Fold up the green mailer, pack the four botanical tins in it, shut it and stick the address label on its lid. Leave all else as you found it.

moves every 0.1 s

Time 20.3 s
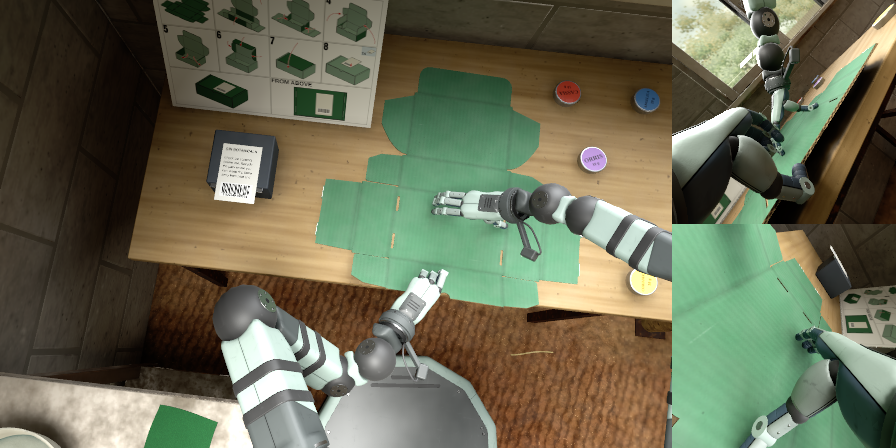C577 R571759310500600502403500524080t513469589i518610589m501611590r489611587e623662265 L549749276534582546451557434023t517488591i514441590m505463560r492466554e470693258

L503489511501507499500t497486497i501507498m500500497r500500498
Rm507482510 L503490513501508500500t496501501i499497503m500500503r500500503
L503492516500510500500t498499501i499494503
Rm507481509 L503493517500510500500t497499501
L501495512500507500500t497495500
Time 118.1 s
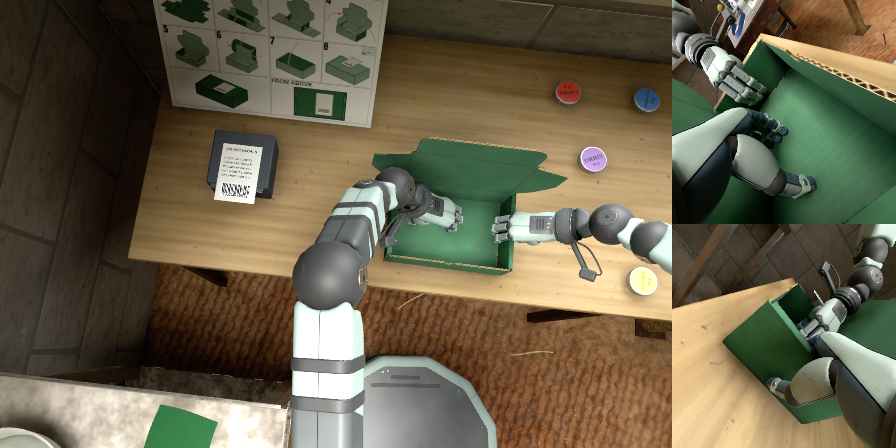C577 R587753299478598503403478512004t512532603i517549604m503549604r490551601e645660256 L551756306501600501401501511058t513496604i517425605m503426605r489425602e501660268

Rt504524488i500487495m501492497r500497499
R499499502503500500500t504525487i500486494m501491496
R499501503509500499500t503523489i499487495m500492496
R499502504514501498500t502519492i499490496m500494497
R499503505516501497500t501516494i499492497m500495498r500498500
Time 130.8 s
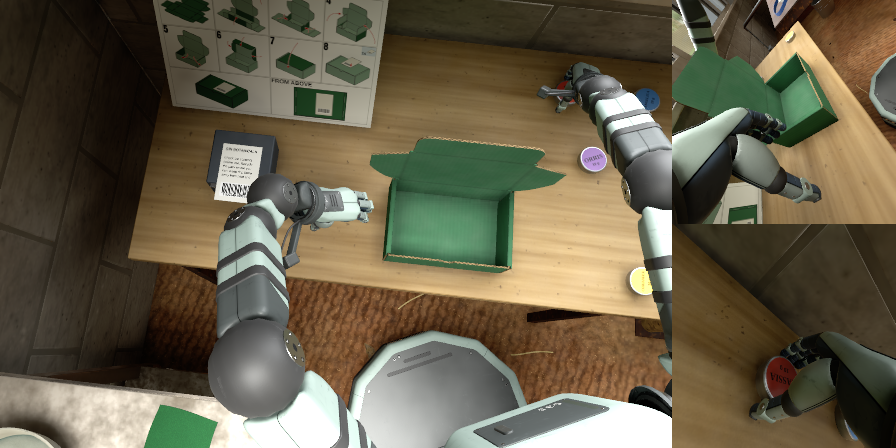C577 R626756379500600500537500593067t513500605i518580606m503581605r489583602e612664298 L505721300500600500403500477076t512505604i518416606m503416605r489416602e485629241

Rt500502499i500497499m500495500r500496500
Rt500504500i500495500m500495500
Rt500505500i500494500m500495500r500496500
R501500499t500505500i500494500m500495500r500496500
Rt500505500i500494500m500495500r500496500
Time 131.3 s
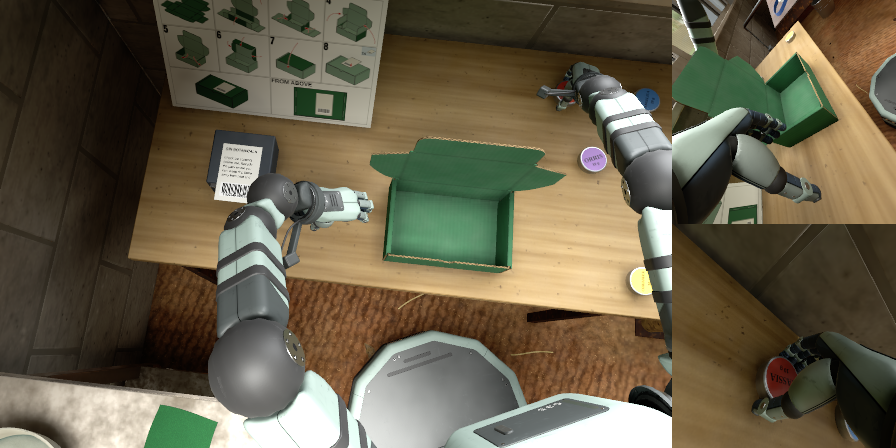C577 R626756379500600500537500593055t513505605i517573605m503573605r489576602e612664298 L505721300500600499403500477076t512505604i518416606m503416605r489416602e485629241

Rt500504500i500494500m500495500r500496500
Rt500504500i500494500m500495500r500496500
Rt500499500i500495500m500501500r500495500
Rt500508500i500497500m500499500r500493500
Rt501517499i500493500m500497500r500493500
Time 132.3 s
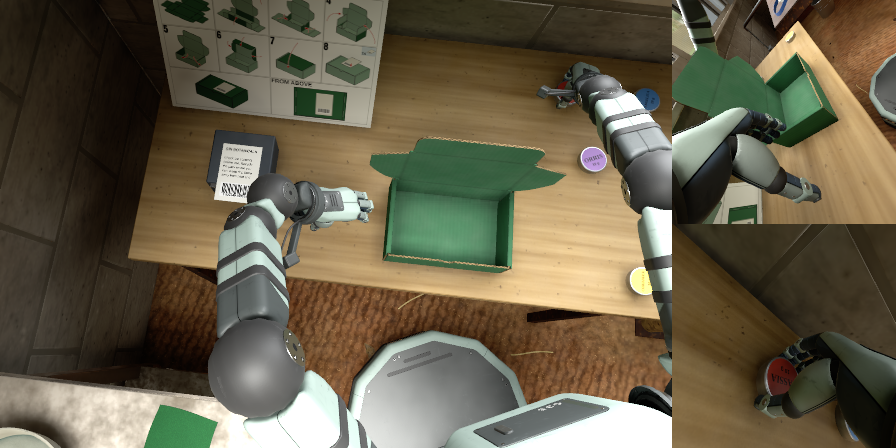C577 R626756379500600500537500593047t513509604i517568605m503570605r489566602e612664298 L505721300500600499403500477076t512505604i518416606m503416605r489416602e485629241

Rt500522497
hold
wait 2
R501477499
R501454499
R501440499e493461491
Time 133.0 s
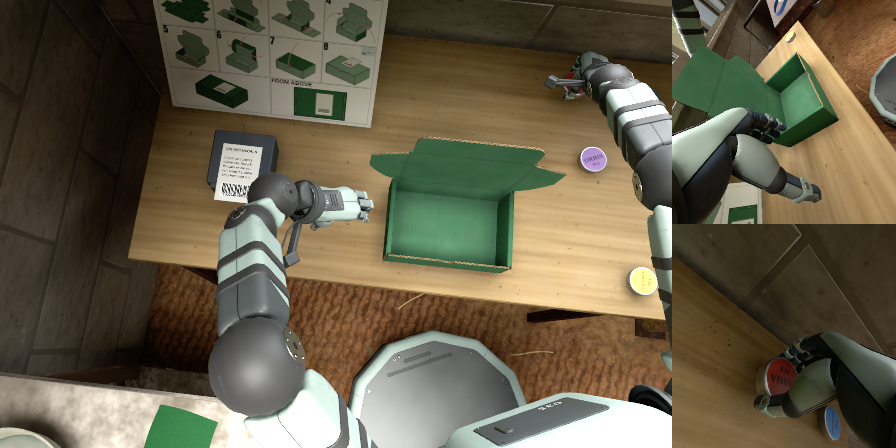C577 R626747379500600501537500593047t513509605i517568605m503570605r490566602e611656297 L505721300500600499403500477076t512505604i518416606m503416605r489416602e485629241

R502445494
R507455483
R514471469
R519485457
R521495449500499500500
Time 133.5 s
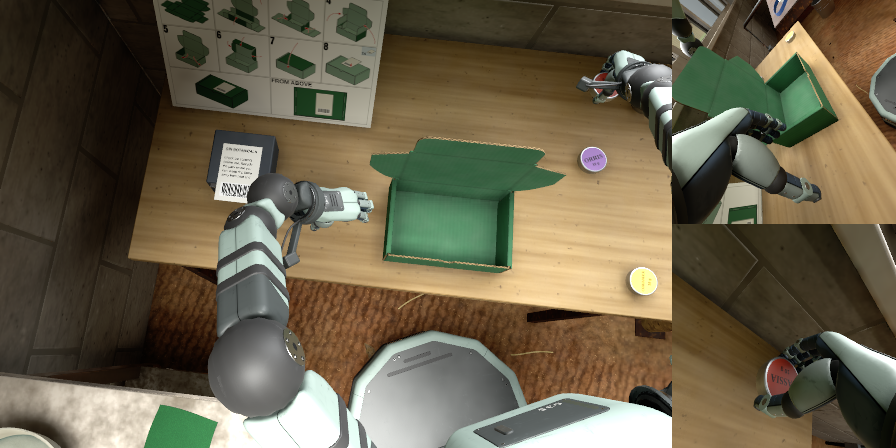C577 R631727365500600501537500593047t513509605i517567605m503570605r490566602e609635289 L505721300500600499403500477076t512505604i518416606m503416605r489416602e485629241

R522500446500493500500
R522500447499486500500
R523501447499482500500
R522501446499480500500
R519501446499480500500
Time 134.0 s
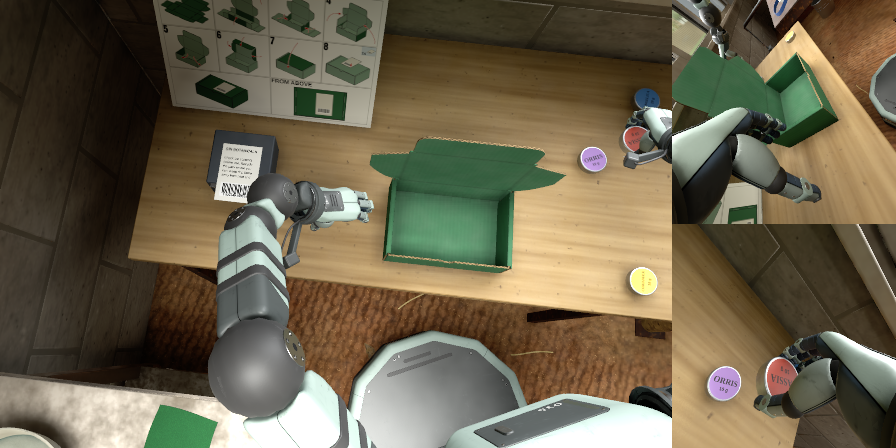C577 R641727340500600500514500599047t513509605i517567605m503570605r490566602e618622281 L505721300501600499403500477076t512505604i518416606m503416605r489416602e485629241

R514500445500480500500
R506501444500480500500
R499501444499480500500t499522496i500487498m501493499r500498500
R497501446499480500500
R498500450499480500500
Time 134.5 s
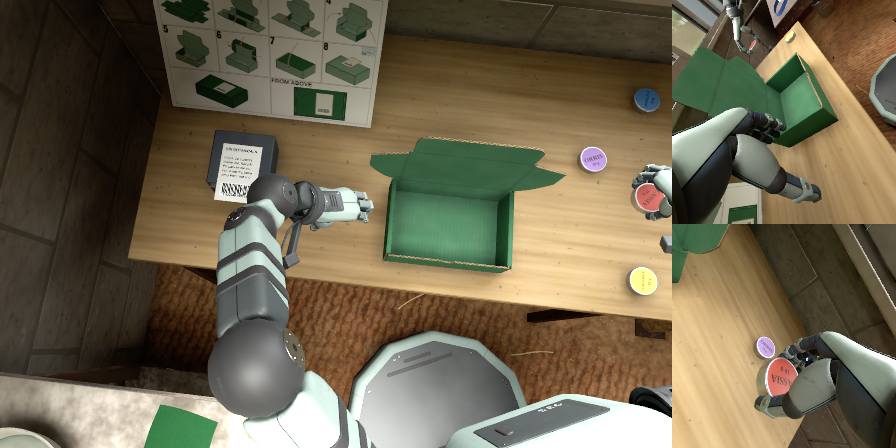C577 R643727309500600500476500597047t512509604i518567605m504570605r489566602e636616274 L505721300501600499403500477076t512505604i518416606m503416605r489416602e485629241

R505501459500480500500
R510501469500479500500
R504501480499479500500
R491500489499480500500
R471500500500482500500e481501510
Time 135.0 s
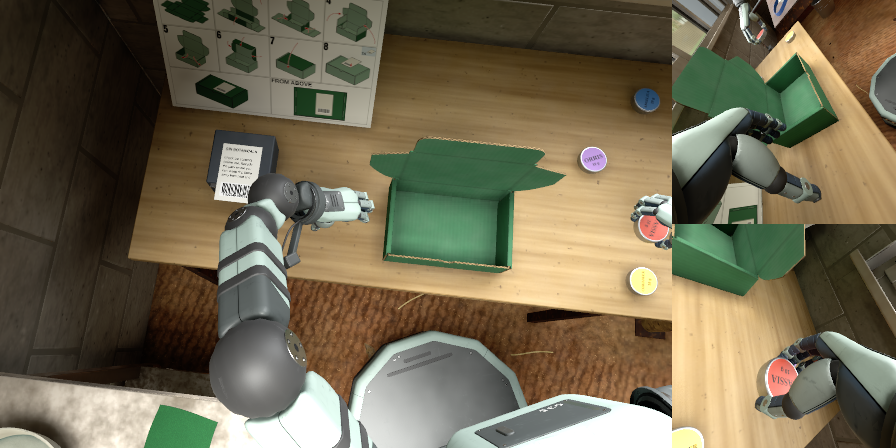C577 R643727298500600500446500584047t512509604i518567605m504570605r489566602e649615268 L506721300500600499403500477076t512505604i518416606m503416605r489416602e485629241

R455500509500484500500
R447501511499485500500
R445500508500485500500
R445500502500484501500t502522497
R445500497500484501500
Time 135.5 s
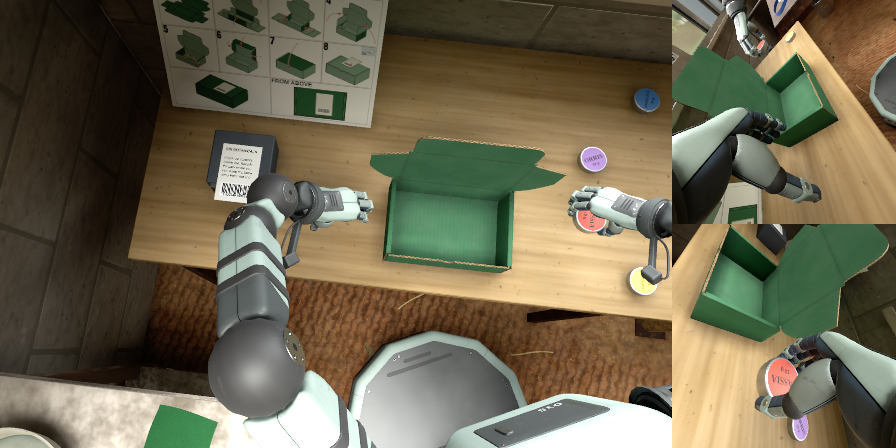C577 R613727302500600499422500563047t512509604i518567605m504570605r489566602e631615274 L505721300500600499403500477076t512505604i518416606m503416605r489416602e485629241

R446500492500483500500
R446500489500483500500
R447500486500482501500
R448500487500482501500e458504496
R449499496501487501500e456505493
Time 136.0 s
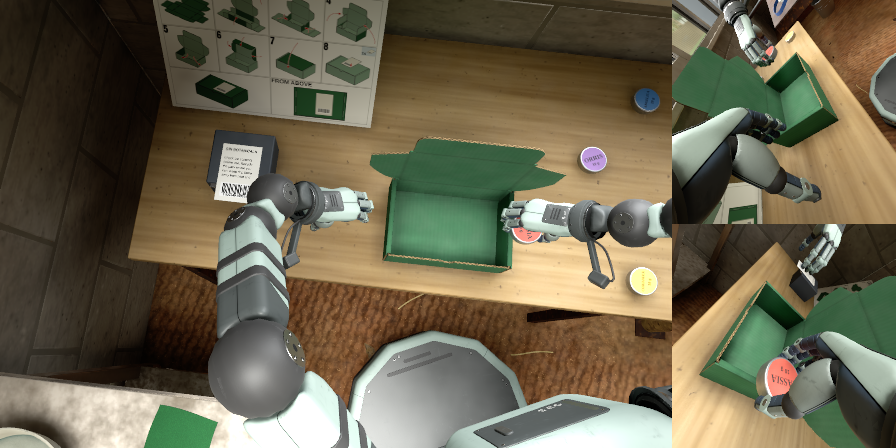C577 R587727297500600499408501538047t513508604i518567605m504570605r489566602e611615273 L505721300500600500403500477076t512505604i518416606m503416605r489416602e485629241

R447499505501493501500
R446500510e466507492
R447501512e482506498
R449504514e487510505
R455511516e488518513
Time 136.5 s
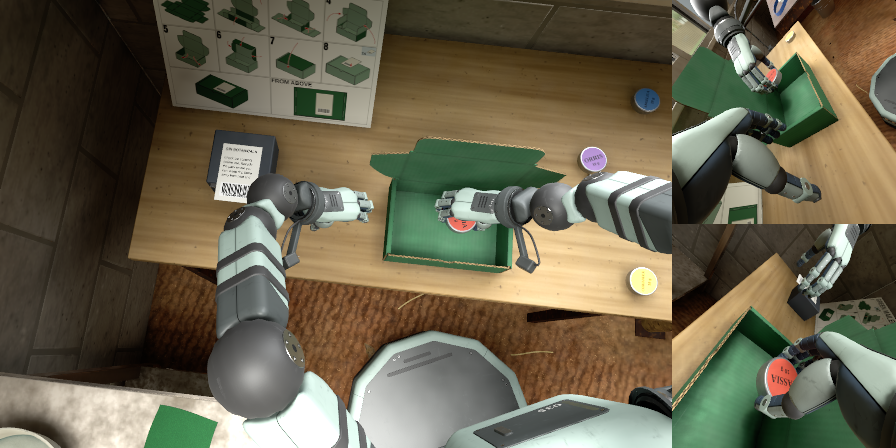C577 R557728302500600500405500532047t513508604i518567605m504570605r489566602e597618270 L505721300500600500403500477076t512505604i518416606m503416605r489416602e485629241

R473527519500500500500e493530526
R491542520
R502550516
R505549510
R503538504
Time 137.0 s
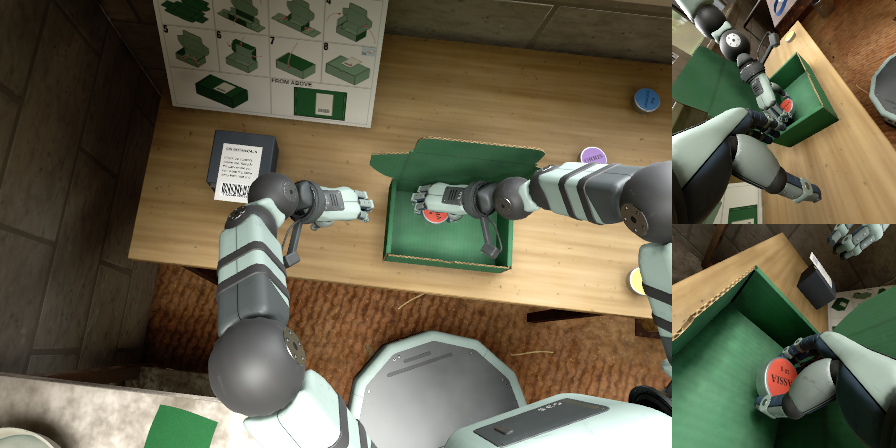C577 R552751310500600499405500532047t513508604i518567605m504570605r489566602e595636284 L505721300500600499403500477076t512505604i518416606m503416605r489416602e485629241

R502525500
R501512499
hold
R502500499
hold
Rt502517498i499491499m500494500
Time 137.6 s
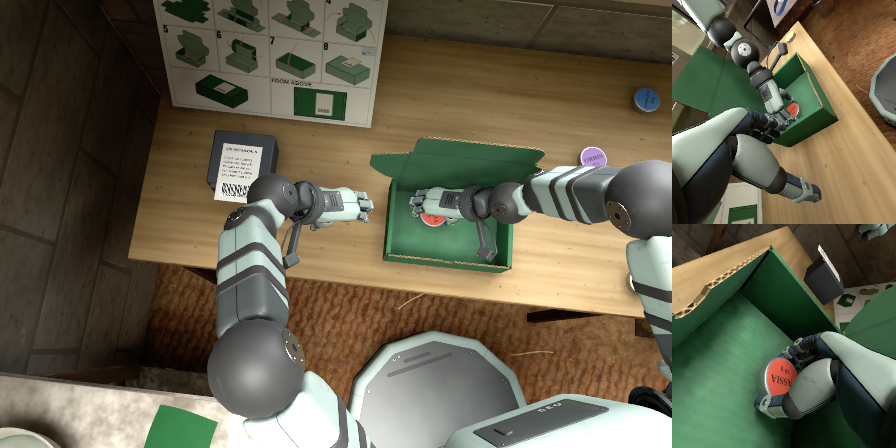C577 R552755310500600500405500532047t513508604i518567605m504570605r489566602e594643287 L505721300500600500403500477076t512505604i518416606m503416605r489416602e485629241

Rt500506500i500497500m500498500r500499500
Rt499500500i500501500m500501500r500501500
Rt499500500
Rt499500500i500501500m500501500r500502500
Rt500499500m500501500
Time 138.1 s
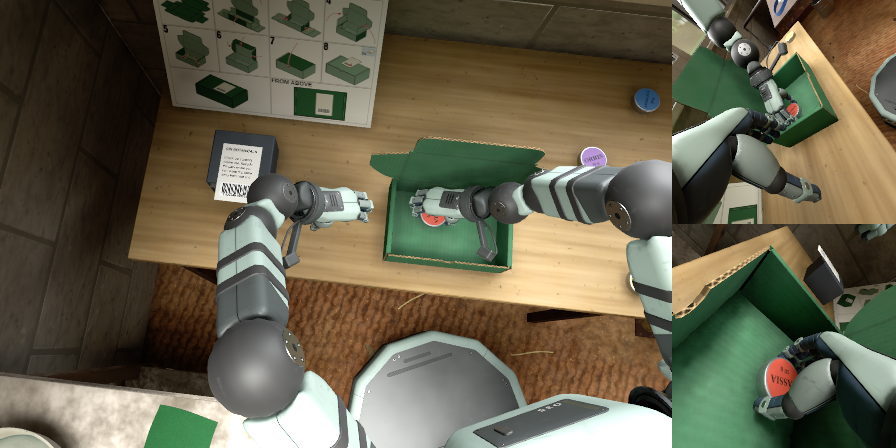C577 R552755310500600500405500532052t512506604i518569605m504572605r489568602e594642287 L505721300500600499403500477076t512505604i518416606m503416605r489416602e485629241

Rt500498500i500503500m500503500r500503500
Rt500494500i500507500m500506500r500508500
Ri500508500m500506500r500510500
Rt500497500m500503500
R501496499
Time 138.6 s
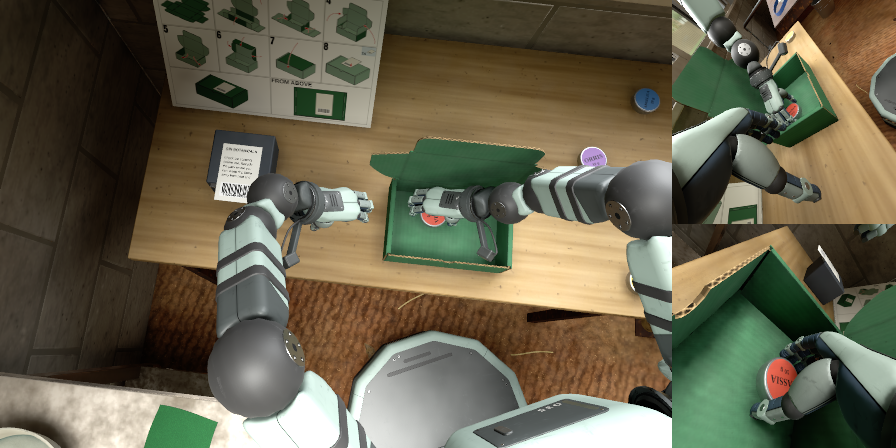C577 R552755310500600500405500532064t512501605i518577605m504578605r489578602e594642287 L505721300500600499403500477076t512505604i518416606m503416605r489416602e485629241

R501477498
R501457495
R501447489
R503448483
R517458481
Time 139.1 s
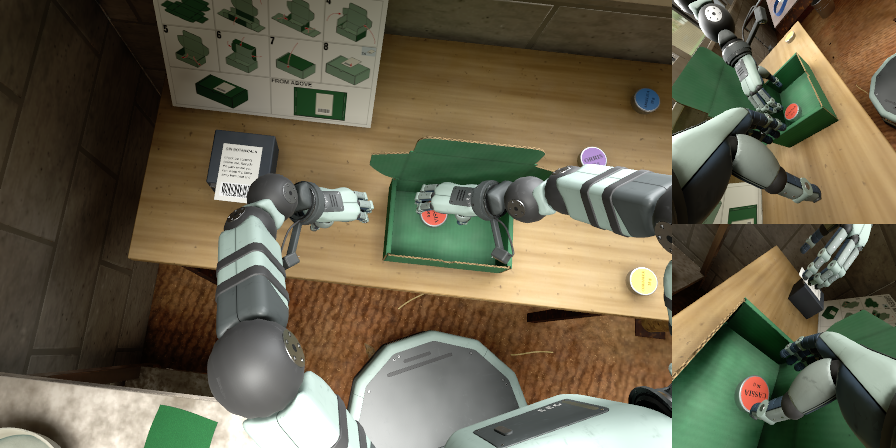C577 R552735306500600500405500532064t512501605i518578605m504578605r489578602e596625277 L505721300500600499403500477076t512505604i518416606m503416605r489416602e485629241

R535470483
R549484488499501500500
R555494492t500499500i500501500m500501500r500501500
R556500494500501500500
R557501494t500498500i500502500m500502500r500502500
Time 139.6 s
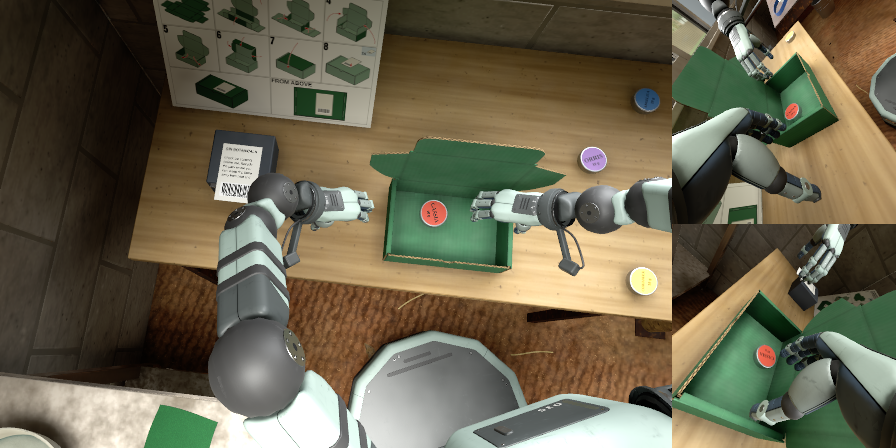C577 R578727300500600500406500534066t512500604i518579605m504579605r489579602e613615273 L505721300500600499403500477076t512505604i518416606m503416605r489416602e485629241

R557500493500501500500
R558500493m500502500
R557500494500501500500t500499500
R557501495t500499500i499501500r500502500
R555501503500501499500m500501500
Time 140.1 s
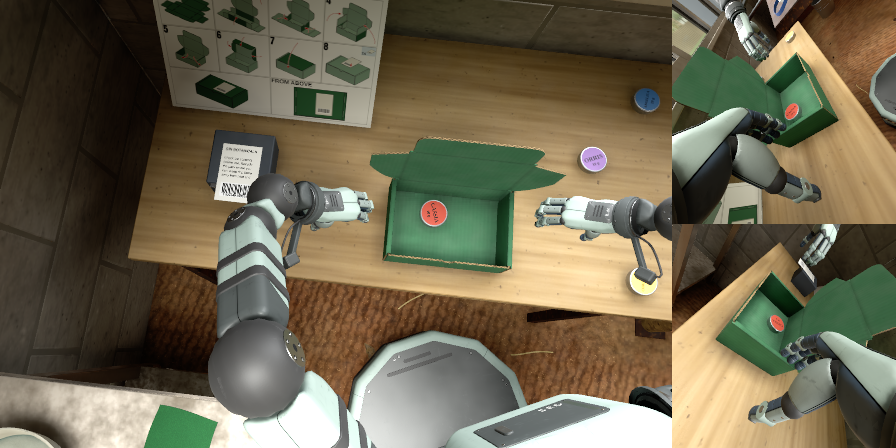C577 R607727298499600500406499535070t512498604i518580605m503581605r489581602e637615272 L505721300501600499403500477076t512505604i518416606m503416605r489416602e485629241

R552501513t500499500i500502500m500502500
R544500528499501499500
R535500541t500498500i500502500r500501500
R528500548500501500500i500501500m500501500
R525501550i500501500m500501500r500502500
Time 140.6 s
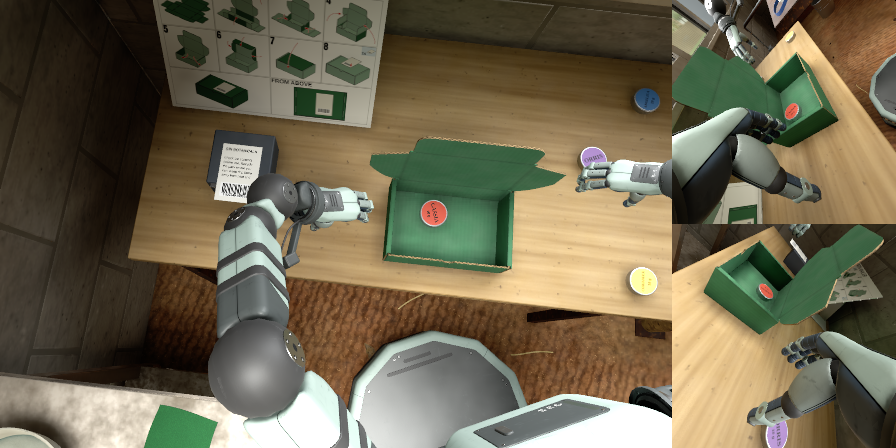C577 R625727314500600499407500536074t512496604i518583605m503582605r489583602e648620274 L505721300500600499403500477076t512505604i518416606m503416605r489416602e485629241

R524501549m500501500
R524503548500501500500
R522514544
R519528538
R514542526
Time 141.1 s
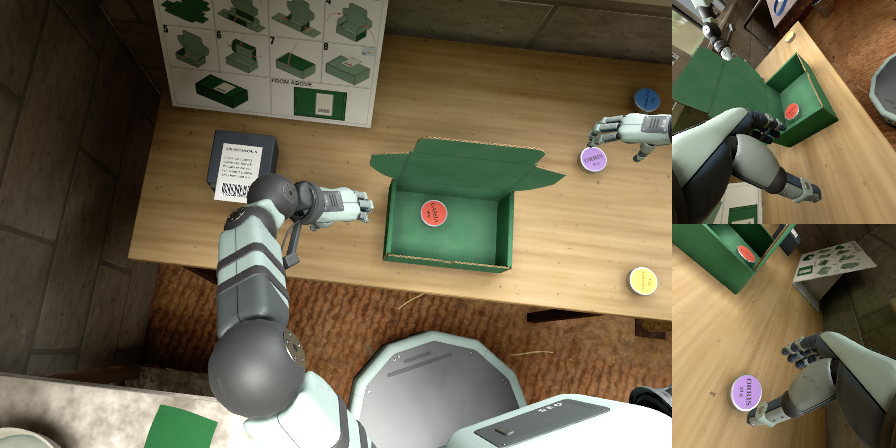C577 R636733338500600499407500537075t512495604i518584605m503583605r489584602e655637284 L505721300500600500403500477076t512505604i518416606m503416605r489416602e485629241

R509546515
R504531506
R502511501
hold
hold
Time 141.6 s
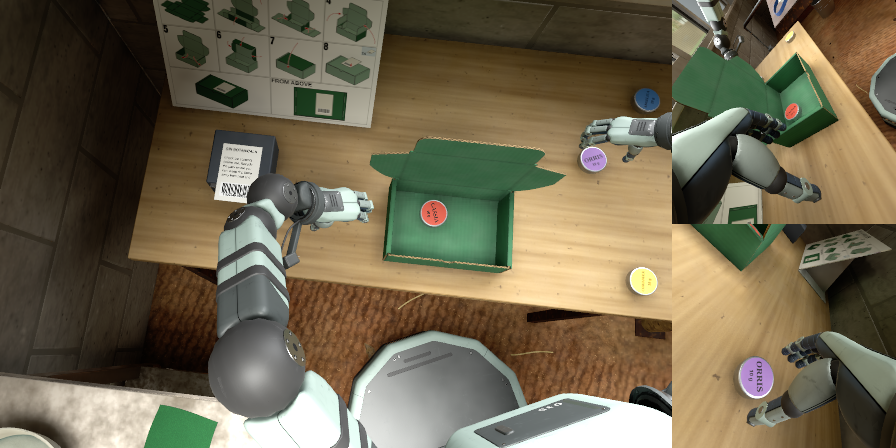C577 R638746342500600499407500537075t512495604i518584605m503583605r489584602e657649288 L505721300500600500403500477076t512505604i518416606m503416605r489416602e485629241

hold
hold
R498510497i500499500m500499500r501499500
R496519495t500502500i500498500
R497524495t500504501r500498500
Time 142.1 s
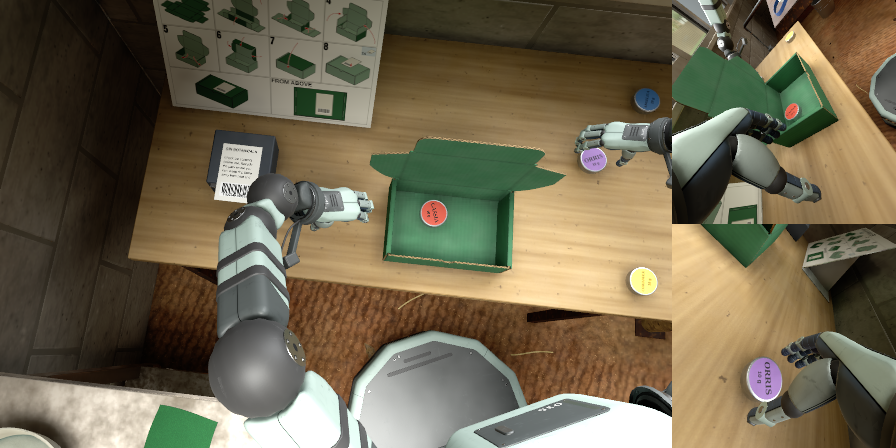C577 R637751341500600499407500537073t512497605i518582605m503583605r490583602e656651289 L505721300500600499403500477076t512505604i518416606m503416605r489416602e485629241

R500523498t501511501i500495501m500497500
R501516498t501500500i500500499m500499500
Rt500497499i500501500
R501500499
Rt500500499i500497500m500498500r500499500
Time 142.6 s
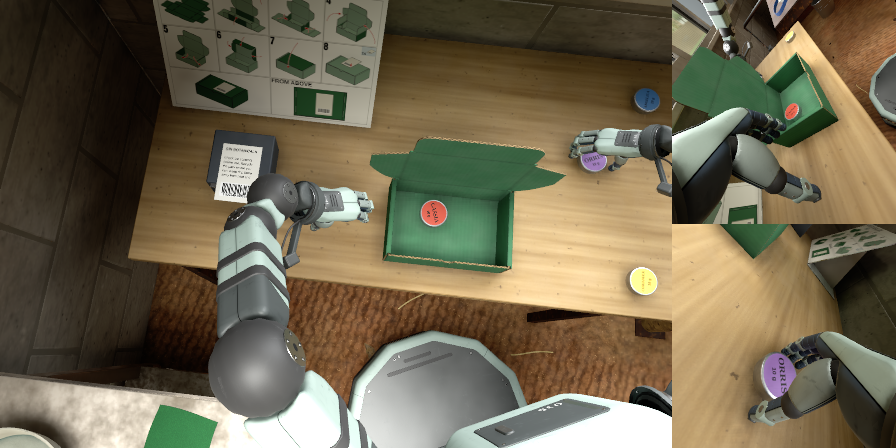C577 R637756341500600499407500537071t513498605i518582605m503581605r489582602e656656291 L505721300500600500403500477076t512505604i518416606m503416605r489416602e485629241

Rt500505500i500495500m500495500r500495500
Rt500506500
Rt500506500i500495500m500495500r500495500
Rt500506500i500495500m500495500r500495500
Rt500506500i500495500m500495500r500495500
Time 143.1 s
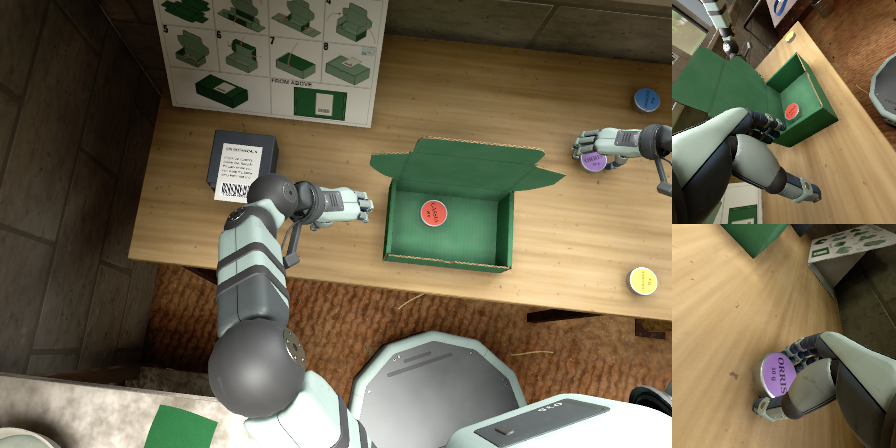C577 R637756341500600499407500537055t513506604i518573605m504574605r489574602e656656291 L505721300500600500403500477076t512505604i518416606m503416605r489416602e485629241

Rt500505500i500495500m500495500r500495500
Rt499500500i500500499m500495500r500495500
Rt500499500i500501500m500495500r500495500
Rt500502500i500499500m499500500r500495500
Rt501511500i500494501m500499500
